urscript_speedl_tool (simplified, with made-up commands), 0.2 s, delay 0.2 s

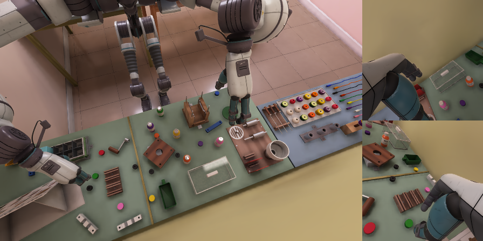R -389 666 84, -1 100 1, 82 1 -58, 19, tips 21 31 153, 23 86 155, 9 54 93. L 153 467 285, 0 100 0, -27 0 96, 119, tips 22 14 152, 30 -130 154, 6 -130 154. Base. Camera 767, 0 91 42, 100 0 0

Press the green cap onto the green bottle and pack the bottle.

right: speedl(in_tool([0.002, 0.005, 0.074, 0.00, 0.00, 0.00]), a=5)
right: rq_move(215)
right: set_thumb([0.000, 0.000, 0.000])
right: set_index([0.000, 0.000, 0.000])
right: set_middle([0.000, 0.000, 0.000])
left: speedl(in_tool([0.000, 0.000, 0.000, 0.00, 0.00, 0.00]), a=5)
left: rq_move(0)
left: set_thumb([0.000, 0.000, 0.000])
left: set_index([0.000, 0.000, 0.000])
left: set_middle([0.000, 0.000, 0.000])
set_base([0.000, 0.000, 0.00])
